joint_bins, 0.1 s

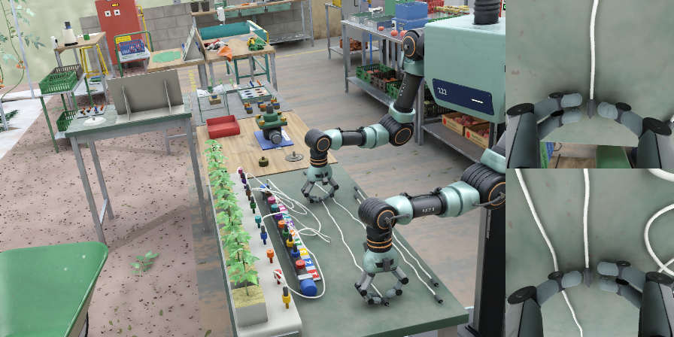R joints 1 17 101 12 -103 12, 421 -340 9, -2 -8 -100, 98 -18 0, 20, tips 0 -19 129, 12 18 130, -12 18 130. L joints 23 -5 74 -10 -97 -10, 547 218 8, 2 9 -100, -98 18 0, 20, tips 0 19 129, 12 -18 131, -12 -18 130. Torso joints 813. Base. Camera 1129 1082 843, -29 -87 -40, -92 36 -12

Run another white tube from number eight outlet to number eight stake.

128 128 127 127 129 128 41 128 128 128 128 128 128 128 128 128 128 128 126 128 130 128 41 128 128 128 128 128 128 128 128 128 128 128 128 128
